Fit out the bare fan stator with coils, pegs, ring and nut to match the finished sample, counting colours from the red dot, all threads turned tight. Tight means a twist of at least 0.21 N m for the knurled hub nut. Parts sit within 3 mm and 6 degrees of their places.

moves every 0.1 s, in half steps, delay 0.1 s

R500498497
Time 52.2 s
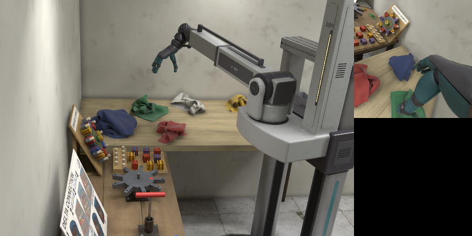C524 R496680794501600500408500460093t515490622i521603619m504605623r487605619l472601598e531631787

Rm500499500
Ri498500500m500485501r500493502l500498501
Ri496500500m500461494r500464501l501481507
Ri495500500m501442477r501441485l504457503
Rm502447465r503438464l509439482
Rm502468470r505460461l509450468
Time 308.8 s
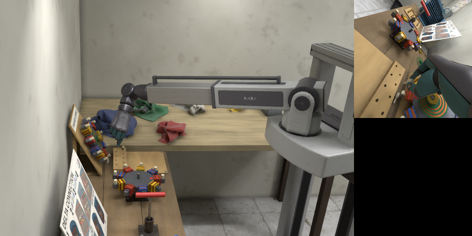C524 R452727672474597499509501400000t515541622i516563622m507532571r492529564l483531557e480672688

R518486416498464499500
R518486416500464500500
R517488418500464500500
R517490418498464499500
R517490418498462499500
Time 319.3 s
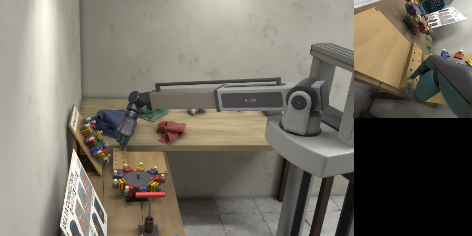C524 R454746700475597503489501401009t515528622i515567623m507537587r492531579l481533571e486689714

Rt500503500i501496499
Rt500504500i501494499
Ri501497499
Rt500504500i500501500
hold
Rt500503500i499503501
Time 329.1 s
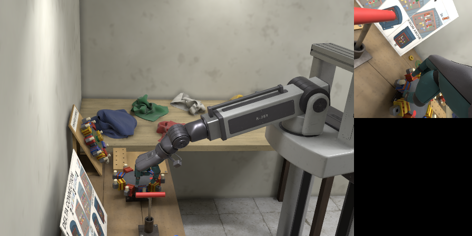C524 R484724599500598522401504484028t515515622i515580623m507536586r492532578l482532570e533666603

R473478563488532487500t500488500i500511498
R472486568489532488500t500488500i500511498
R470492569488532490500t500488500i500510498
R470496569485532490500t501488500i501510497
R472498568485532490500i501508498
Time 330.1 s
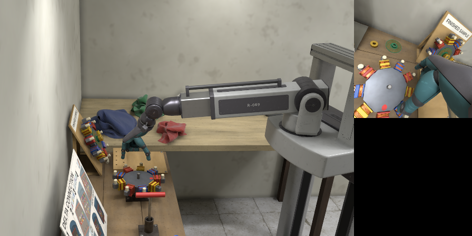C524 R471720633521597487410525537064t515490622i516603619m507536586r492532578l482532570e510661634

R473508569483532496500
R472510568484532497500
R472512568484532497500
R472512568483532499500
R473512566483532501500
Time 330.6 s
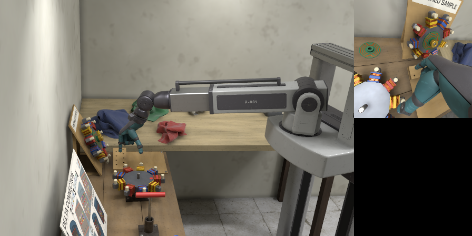C524 R464723651518592466426535557064t515490622i516603619m507536586r492532578l482532570e502663652

R474514565483532501500
R474516565483532501500
R473516566483532501500
R471518565483532504500
R471520562485532506500
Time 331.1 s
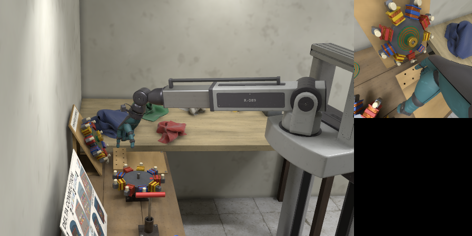C524 R457726667504585448444545570064t515490622i516603619m507536586r492532578l482532570e497668670

R471524559485532506500
R469526558485532506500
R470528548485530506500
R473528535488526505500
R476526519493518505500
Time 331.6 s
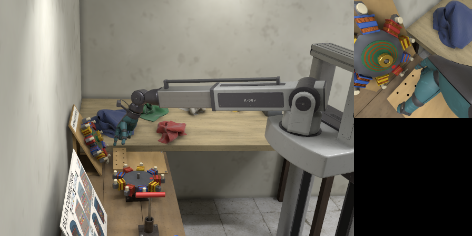C524 R449733682483577438462553576064t515490622i516603619m507536586r492532578l482532570e493676684

R481524507497510503500
R487516500499504502500
R494506498
hold
hold
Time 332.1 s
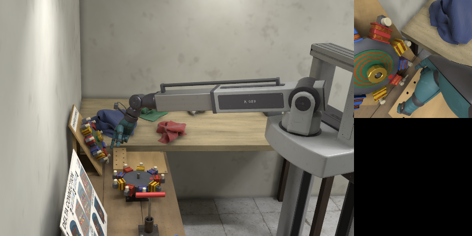C524 R445737683478575437466554577064t515490622i516603619m507536586r492532578l482532570e491679685

hold
hold
hold
R500500497
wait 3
R489518488510508498500
R481534479518516497500
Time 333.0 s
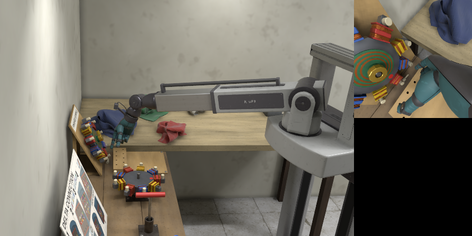C524 R445737683478575438467554577064t515490622i516603619m507536586r492532578l482532570e491680682

R482536475514512499500
R488528480
R493522484
R496520486
R499516486
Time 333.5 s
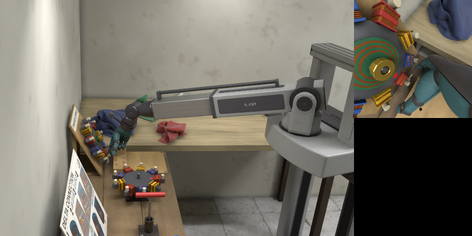C524 R442745679474580446473548583065t515490622i516604618m507536586r492532578l482532570e488686675

R500512487497498500500
R502506488494496500500
R501502490493496502500
R498500490493496502500i501498501
R498498490495496503500
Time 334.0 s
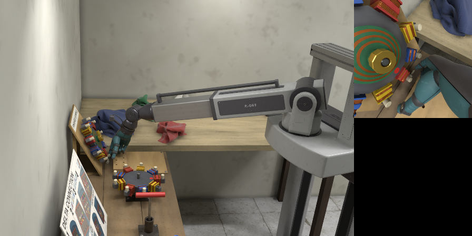C524 R443747676474578442471551581065t515490622i515605618m507536586r492532578l482532570e489688675

R496498489495494503500
R496498489493494502500
R498498487493494502500i502497501
R497498485493492502500
Ri503496502
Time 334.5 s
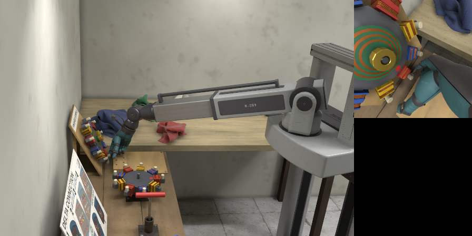C524 R443747674474573437468555577065t515490622i514605618m507536586r492532578l482532570e490688677

R495498490497494500500
hold
Ri504496502
hold
R495498496504498498500
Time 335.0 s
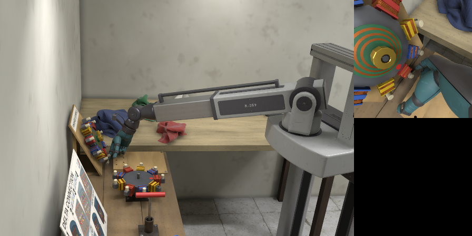C524 R443746674475572435466556576065t515490622i514604618m507536586r492532578l482532570e491689677

R497498497507500498500i504495502
Ri504496502
R497496495502496501500
R496494492497494503500
R495494488495492503500i503498501
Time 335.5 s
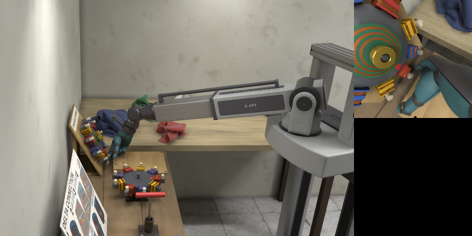C524 R444747674474572436467556576064t515490622i516603619m507536586r492532578l482532570e491688677

R496494483493492502500
R497494482492490504500
R497496482492490504500
R497496482493490505500
Ri504495502
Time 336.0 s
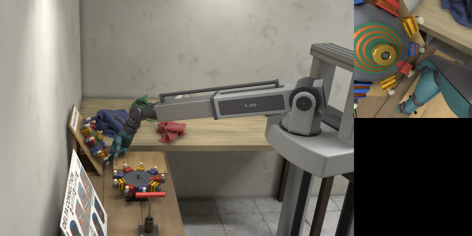C524 R445746672475566429462561570065t515490622i515605618m507536586r492532578l482532570e492689679

R493496486499492502500i505495502
hold
R492498491
hold
Ri506496502
R497496497500498500500
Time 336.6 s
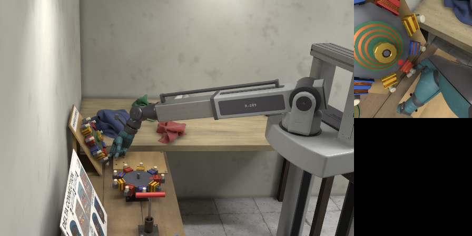C524 R445746671476566428462561569064t515490622i515603618m507536586r492532578l482532570e492689679

R500492503500500500500i506497501
R502486510i505496501
R504480517i503497501
R508474522i502498501
R508470525i502497501
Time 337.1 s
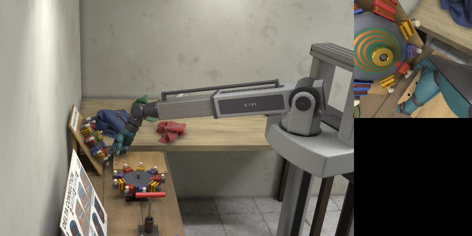C524 R446742674475565428462562569062t515490622i519599620m507536586r492532578l482532570e494686682

R508466531i501496501
R513466532502498501500
R524472521507490501500i500497501
R530482507513482503500i496504499
R523492498512484502500i496507498
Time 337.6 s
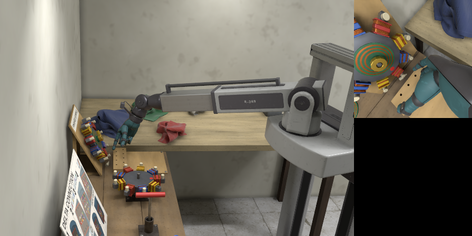C524 R452735681479568430457558569060t515490622i519595621m507536586r492532578l482532570e499680687

Ri496508498
hold
hold
R508500496509486502500
R518498494516474503500
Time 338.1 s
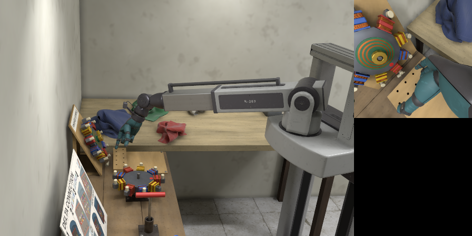C524 R454735680483571432452554569064t515490622i515603619m507536586r492532578l482532570e500679686

R521498494521468502500
R521498494523468504500
R518500494523466504500
R516500493523466504500
R514500493521468502500
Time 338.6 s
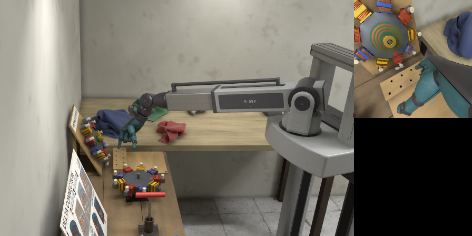C524 R460735680500583445430539560064t515490622i515603619m507536586r492532578l482532570e503677683

R514500493521468502500
R511500493521468502500
R509500492523468501500
R508500494523466501500
R510502495523466501500
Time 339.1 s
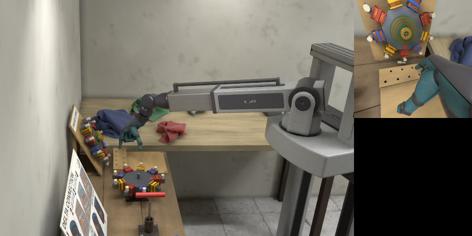C524 R463735679512593465414528543064t515490622i515603619m507536586r492532578l482532570e505676678

R510502495523468501500
R507500495521468502500
R504500495521468500500
R502500494521466500500
R502502494521466500500
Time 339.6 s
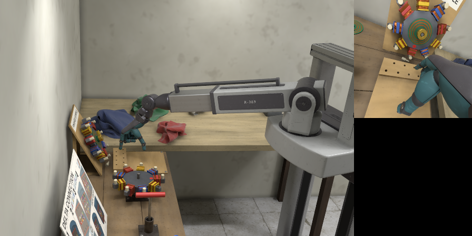C524 R465736679519598488404521520064t515490622i515603619m507536586r492532578l482532570e506675674

R504500495523468501500
R501500496523468501500
R500500494521468500500
R500500494523468498500
R498500496523468498500
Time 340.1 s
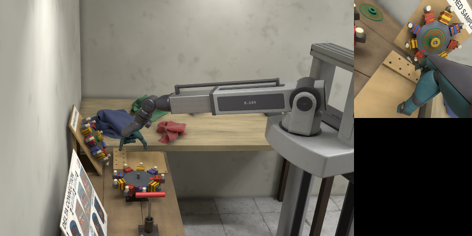C524 R466736679518597514402519495064t515490622i515603619m507536586r492532578l482532570e506675669

R497500495523466498500
R497500495523466498500
R495500493523468498500
R494500495523468498500
R494498495523468498500
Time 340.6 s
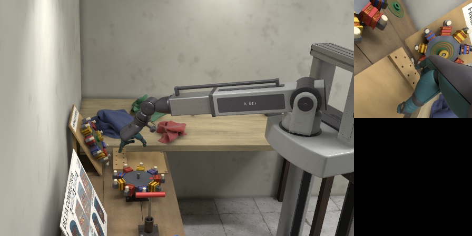C524 R465735679512592538408525470064t515490622i515603619m507536586r492532578l482532570e506675664

R494498495523468498500
R492498494523468498500
R491500492523468498500
R489500491523468498500
R489500491524468497500
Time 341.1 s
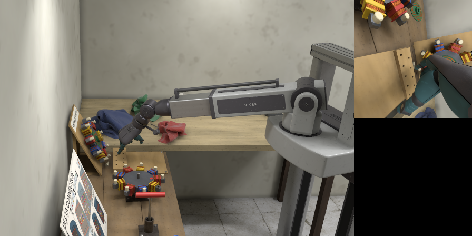C524 R462735678499582558420534451064t515490622i515603619m507536586r492532578l482532570e506676659

R489498491524468497500
R488498490521468497500
R486500491524468497500
R486500491524468497500
R486500488524468497500
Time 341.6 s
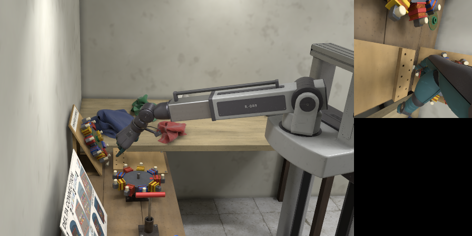C524 R459734676483568571438549438064t515490622i515603619m507536586r492532578l482532570e505677654

R486500488524468497500
R483500489524470497500
R483502489524470497500
R482502487524468497500
R482504487522468495500
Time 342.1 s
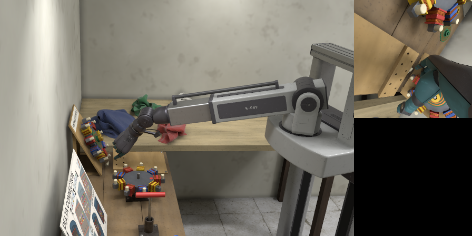C524 R454734673463553577459565436064t515490622i515603619m507536586r492532578l482532570e504680649

R482504487525470495500
R482506487525470495500
R480506486522472495500
R479508488521474497500
R478514492515480497500
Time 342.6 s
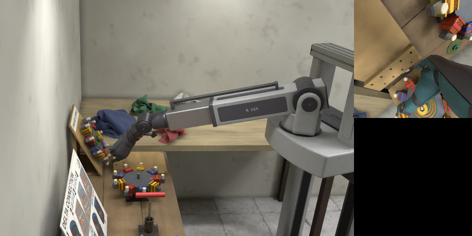C524 R448735670445539574478579442064t515490622i515603619m507536586r492532578l482532570e502683645

R478518495508488499500
R484512497
hold
hold
R500500500
R500500500501500498500
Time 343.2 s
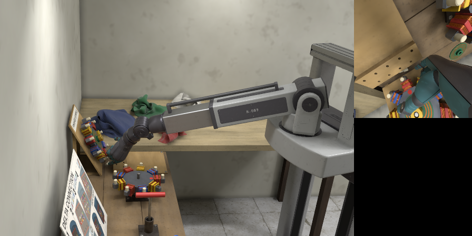C524 R445737670441536572481581444064t515490622i515603619m507536586r492532578l482532570e500686644

hold
R497506503500504503500
R498514512502510510500
R497518519504512511500
R495514522
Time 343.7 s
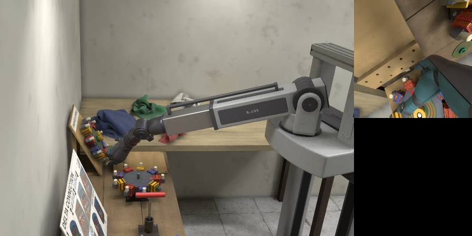C524 R445739672444532576475581447064t515490622i515603619m507536586r492532578l482532570e500689644

R492510525
R494506526
R493506520r499500501
R494508510
R494508508498500493500
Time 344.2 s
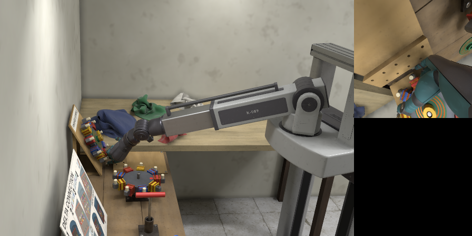C524 R444740677443532576474581447064t515490622i515603619m507536586r491531577l481532570e500691648

R491506508493496481500m499500501
R489504509488498471500
R489504509485506469500i502501500r500502502l501500501
R491502508488512477500
R493500505495510488500i503502500
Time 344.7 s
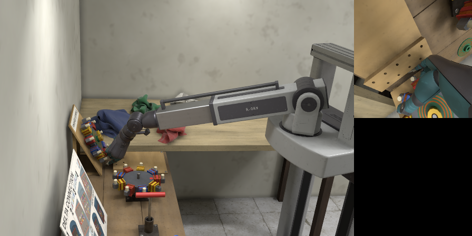C524 R445741678451550572489578438064t515490622i514602619m506536587r491530577l481532570e491685654

R492500504500506494500i504502500
Ri504502500r501502502
Rl502501501
hold
Ri504501500
R497504500499506504500
R507504498491512514500r500502501
